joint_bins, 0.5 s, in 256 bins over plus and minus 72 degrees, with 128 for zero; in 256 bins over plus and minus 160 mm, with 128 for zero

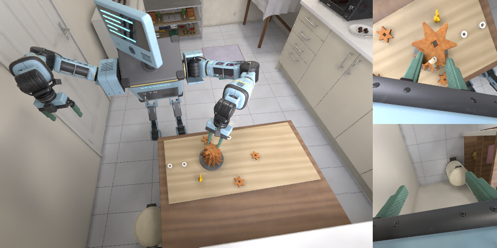R joints 28 126 27 101 131 -102 25, 392 -407 1152, 0 0 -100, 0 100 0, 110. L joints 145 53 -102 99 -76 75 4, 569 254 992, 25 -23 -94, -66 -75 1, 42. Torso joints 342. Base. Camera 973 90 1769, -57 5 -82, 16 99 -5

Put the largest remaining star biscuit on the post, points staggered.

128 128 128 128 128 128 128 255 129 133 129 133 128 129 128 83 128 128 128 128
